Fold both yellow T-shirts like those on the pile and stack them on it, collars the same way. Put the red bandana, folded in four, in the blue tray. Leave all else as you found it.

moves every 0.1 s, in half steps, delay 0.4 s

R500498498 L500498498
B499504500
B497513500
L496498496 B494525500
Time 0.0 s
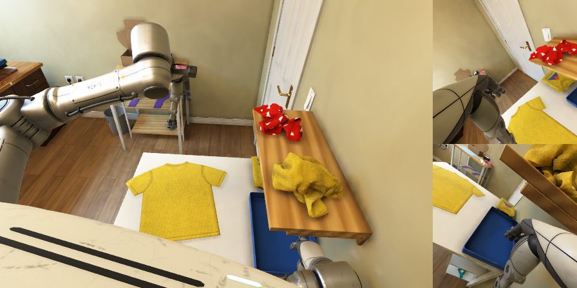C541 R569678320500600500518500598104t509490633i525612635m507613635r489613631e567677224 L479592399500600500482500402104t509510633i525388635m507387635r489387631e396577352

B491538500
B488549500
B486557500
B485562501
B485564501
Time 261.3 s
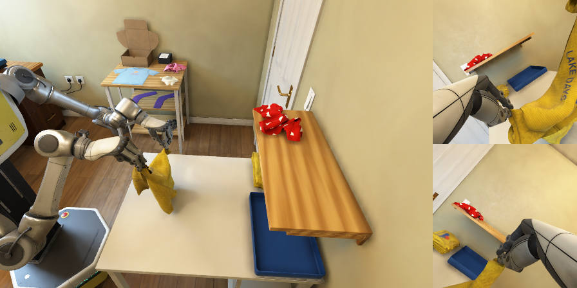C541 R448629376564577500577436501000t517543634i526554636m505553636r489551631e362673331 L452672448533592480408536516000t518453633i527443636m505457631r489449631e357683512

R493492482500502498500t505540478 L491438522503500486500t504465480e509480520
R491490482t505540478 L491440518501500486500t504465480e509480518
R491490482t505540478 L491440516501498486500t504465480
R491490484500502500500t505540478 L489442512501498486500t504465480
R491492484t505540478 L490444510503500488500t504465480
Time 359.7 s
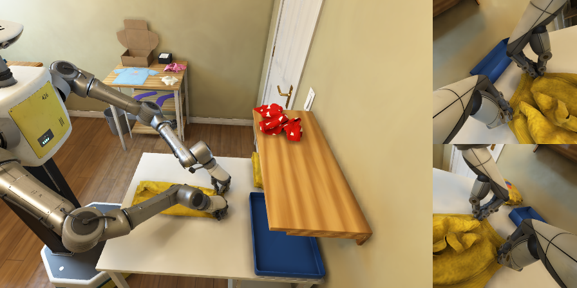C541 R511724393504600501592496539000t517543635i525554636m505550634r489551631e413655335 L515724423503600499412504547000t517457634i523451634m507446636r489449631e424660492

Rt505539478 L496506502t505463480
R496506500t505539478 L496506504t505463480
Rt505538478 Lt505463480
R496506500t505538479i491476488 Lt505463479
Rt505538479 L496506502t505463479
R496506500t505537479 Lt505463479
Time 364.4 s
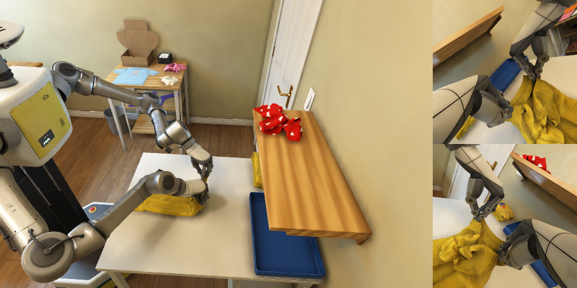C541 R492697394515599507590483540000t518547634i527554636m504548633r489550631e402651314 L495697425514599491414516549000t518454633i525448635m508448636r489449631e419661517

R472486503502500496500t505536479 L472484503498500496500t505463479
R468484503502500494500t505536479 L466484502496500496500t505463479
R466484504502500494500t505536479 L462484504496500494500t505463479
R462486504502500494500t505536479 L460484504496502494500t505463479
R460484504504498494500t505536479 L458484506496502494500t505463479
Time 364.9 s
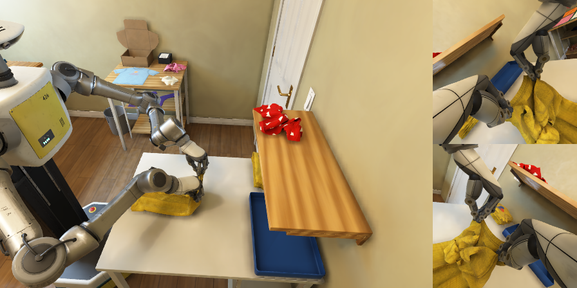C541 R487693395518598509589480540000t518547634i527554636m504548633r489550631e399651311 L490693426517598490415520549000t518454633i525448635m508448636r489449631e418662520

R458486502504498494500t505536479 L456486504496500494500t505463479
R456488504504498492500t505536479 L452488504496500492500t505463479
R452490504504500492500t505536479e473514485 L450490504496502492500t505463479e477516519
R450492504504500492500t505536479 L448492506494502492500t505463479e475516521
R448494506504498492500t505536479 L448492506494500492500t505463479
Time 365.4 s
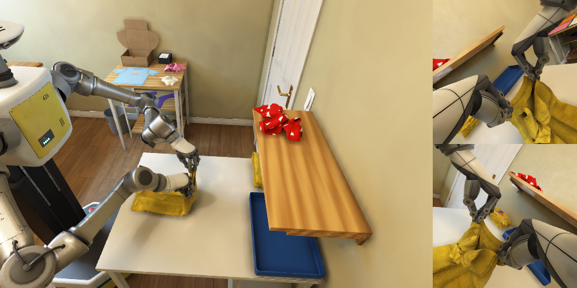C541 R479690395523597511588474540000t518547634i527554636m504548633r489550631e393654307 L481689426522597487416525549000t518454633i525448635m508448636r489449631e413665525

R448498506504498490500t505536479 L446498506494500492500t505463479
R448498504504498490500t505536479 L444500505496502492500t505463479
R446502504504498492500t505536479 L444502505496502492500t505463479
R446504504504498492500t505536479 L444504505494502492500t505463479
R446508506504500490500t505536479 L444508505494502492500t505463479
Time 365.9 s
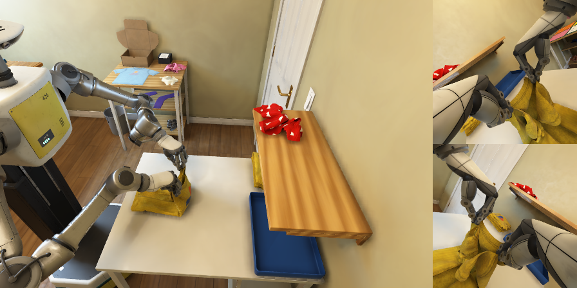C541 R466687397531594516585465540000t518548634i527554636m504548633r489550631e385658303 L467686427530594482419535548000t518455633i525449635m508448636r489449631e406671530

R446512506504500490500t505536479e452532496 L444512505494500492500t505463479e455530514
R446514506504498490500t505536479 L444514505494500492500t505463479
R450516504504498492500t505535479 L444518505496502492500t505463479
R450518504504500492500t504535480 L448520506496502492500t505463479
R452522504504500492500t504534480 L450522504494502492500t505463479
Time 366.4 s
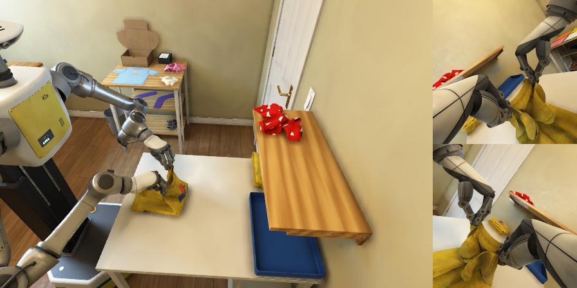C541 R452688398539590520581457539000t518548633i527554636m504547633r489550631e373667301 L453687429536590477423543547000t518455633i525449635m508448636r489449631e396679533

R454524506504498492500t504534480 L452524504494500494500t505463479
R458526504504498492500t504533480 L454526504496500494500t505463479e446524510
R460528502502498494500t504533480 L458528504496500494500t505463479e447518512
R462528502502500494500t504533480 L462530504496502494500t505463479e447518512
R466528504502500494500t504533480 L464530504496502494500t505463479e448518510
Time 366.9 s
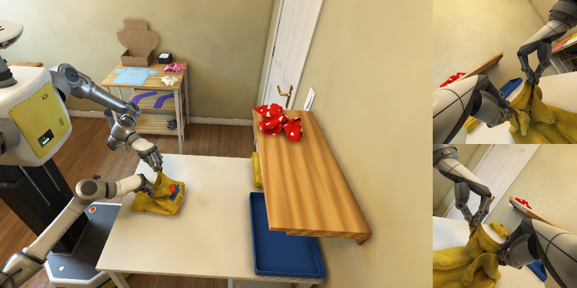C541 R440693398545586523577449537000t519550633i528555636m505544631r489550631e358675301 L440692430543586473427551546000t518455633i525449635m508448636r489449631e382687536

R468530503504498494500t504533480 L466530504496500494500t505463479e450516508
R472528503504498494500t504533480 L470530503498500494500t505463479e452512506
R474530503t504533480 L472530501498502496500t505463479
R476530503502500496500t504533480 L476530503498502496500t505463479
R480528501t504533480e459514514 L480530503498500498500t505463479
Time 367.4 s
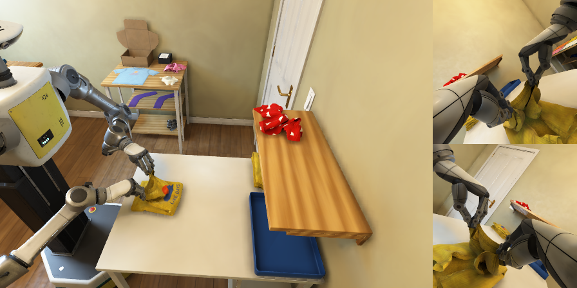C541 R430700399550583526574444537000t519550633i528556636m505544631r489550631e342683303 L430700431547583470430556544000t518455633i525449635m508448636r489449631e367693539

R482526501502500496500t504533480e465512512 L482526503498500498500t505463479
R486526501t504533480e467512513 L484524501498500498500t505463479
R488524501t504533480 L486524501498500498500t505463479
R488522501500500498500t504533480 L488522501498500498500t505463479
R490520502t504533480 L490522502t505463479
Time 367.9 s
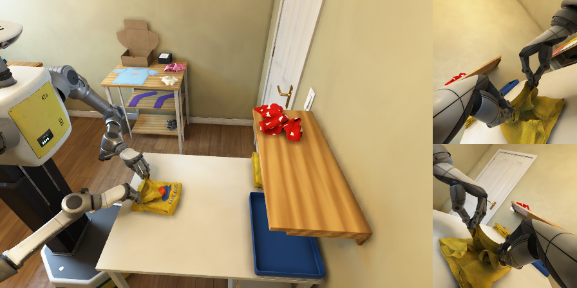C541 R425708400553580528572440536000t519550633i528556636m505544631r489550631e329687307 L424708431550581468432559544000t518455633i525449635m508448636r489449631e355696540

R492518500t504533480 L492518502t505463479
R494514502t504533480 L494516502500500498500t505463479
R494512502502500500500t504533480 L494512502t505463479
R496508500t504533480 L496508502t505463479
Rt504533480 Lt505463479
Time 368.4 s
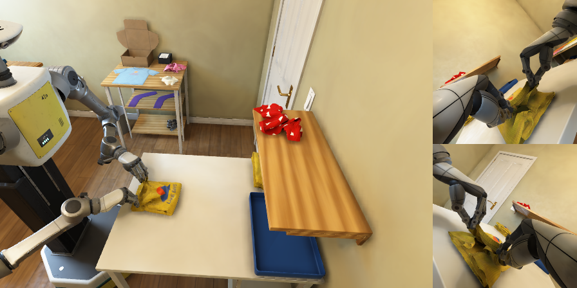C541 R422714400554579528571439536000t519550633i528556636m505544631r489550631e321690311 L421713431551580467433561543000t518455634i525449635m508448636r489449631e348698540

Rt504533480 L498500500t505463479
Rt504533480 L498500500t505463479
Rt504533480 Lt505463479
Rt504533480 Lt505463479
Rt504533480 Lt505463479
Rt504533480 Lt505463479
Rt504533480 Lt505463479
